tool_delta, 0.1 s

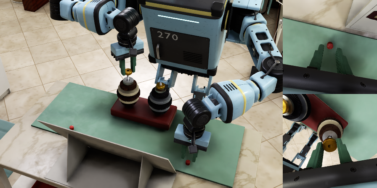R -51 741 1011, 0 100 0, -88 0 -48, 30. L 165 911 737, -2 100 -1, -93 -1 36, 28. Camera 1819, 0 65 76, 100 0 0

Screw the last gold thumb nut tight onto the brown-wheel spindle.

R499499513500500500470 L500500500
